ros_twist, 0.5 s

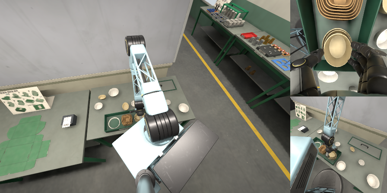R 363 -100 90, 1 0 -100, 86 -51 2, 84, tips 0 -57 176, 30 44 178, 0 50 178, -30 43 178. Base. Camera -7 157 1185, 40 -35 -85, -66 -75 0

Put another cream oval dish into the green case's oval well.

twist: {linear: {x: 0.001, y: -0.001, z: -0.022}, angular: {x: 0.00, y: 0.00, z: 0.00}}
gripper: {position: 0.069}
thumb: {thumb_x: 0.000, thumb_y: 0.000, thumb_z: 0.000}
index: {index_x: 0.000, index_y: 0.000, index_z: 0.000}
middle: {middle_x: 0.000, middle_y: 0.000, middle_z: 0.000}
ring: {ring_x: 0.000, ring_y: 0.000, ring_z: 0.000}
cmd_vel: {linear: {x: 0.000, y: 0.000}, angular: {z: 0.000}}
